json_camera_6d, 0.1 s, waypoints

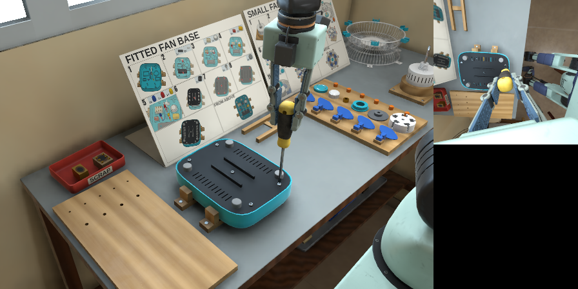R 136 -56 821, 1 81 59, 87 28 -40, 31. Base. Camera 1469, -1 -81 -59
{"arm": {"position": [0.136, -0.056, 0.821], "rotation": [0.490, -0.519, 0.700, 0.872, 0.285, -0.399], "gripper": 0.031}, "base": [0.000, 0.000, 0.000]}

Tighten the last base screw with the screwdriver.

{"arm": {"position": [0.139, -0.056, 0.821], "rotation": [-0.204, -0.578, 0.790, 0.979, -0.134, 0.155], "gripper": 0.022}, "base": [0.000, 0.000, 0.000]}
